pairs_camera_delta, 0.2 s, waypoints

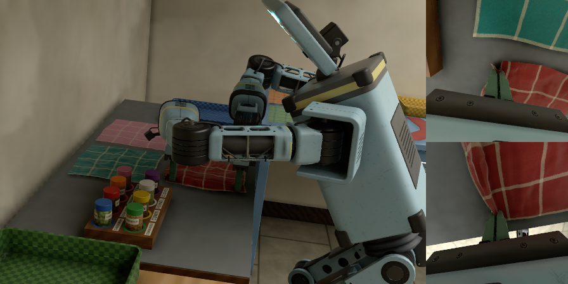R 78 137 1647, -10 93 35, 9 -34 94, 2. L -127 108 1664, -12 93 35, 10 -34 94, 2. Base. Camera 720, 11 -93 -35

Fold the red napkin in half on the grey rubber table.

R: position x=+5 y=-38 z=+2 rotation rx=+0.2 ry=+0.3 rz=+0.4 grip=+1 | L: position x=+6 y=-38 z=+2 rotation rx=+0.0 ry=+0.3 rz=+0.2 grip=+2 | base forward=+0 left=+0 turn_left=+0.0
